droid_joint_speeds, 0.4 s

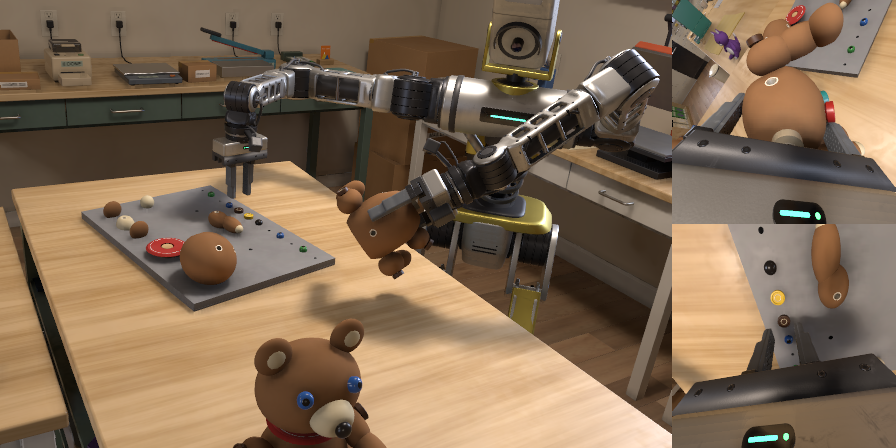R joints 100 102 -97 102 -92 93 -57, 296 -538 68, 0 0 -100, 84 -54 0, 29. L joints 122 -4 -138 79 -136 -14 36, 530 -167 155, 28 -79 -55, -75 17 -64, 98. Torso joints 357. Base. Camera 1607 17 625, -89 -22 -40, -28 96 8

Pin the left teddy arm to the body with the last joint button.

[0.08, 0.01, -0.32, 0.00, -0.07, -0.23, -0.02, 0.74, -0.01, 0.00, 0.00, 0.00, 0.00, 0.00, -0.01, 0.20, 0.002, 0.000, 0.000, 0.000]
